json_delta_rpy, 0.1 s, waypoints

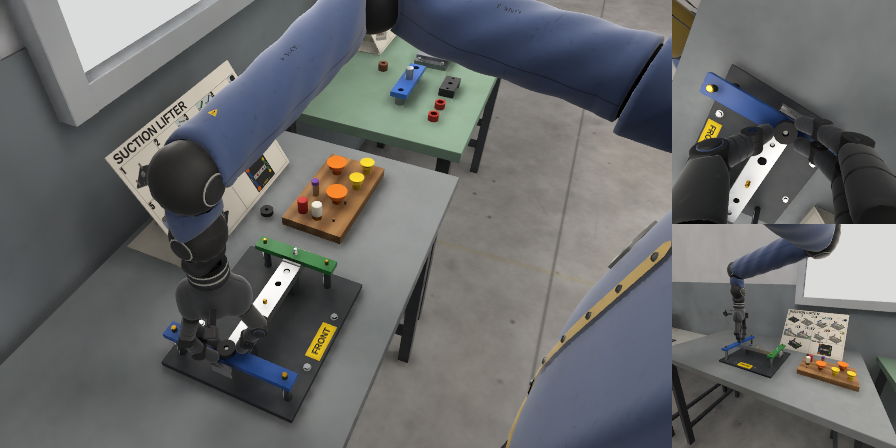R 609 209 106, -1 2 -100, 75 66 0, 25, tips 0 -25 176, 15 23 178, -15 23 178. Base. Camera 180 466 856, 43 -56 -71, -79 -61 0

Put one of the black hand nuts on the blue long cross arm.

{"arm": {"position": {"x": 0.3, "y": -1.2, "z": 1.4}, "rotation": {"roll": -0.1, "pitch": -0.1, "yaw": 0.8}, "grip": 0.20, "thumb": {"thumb_x": 0.0, "thumb_y": -3.1, "thumb_z": -0.1}, "index": {"index_x": 0.0, "index_y": 3.6, "index_z": -0.1}, "middle": {"middle_x": 0.0, "middle_y": 3.8, "middle_z": 0.1}}}
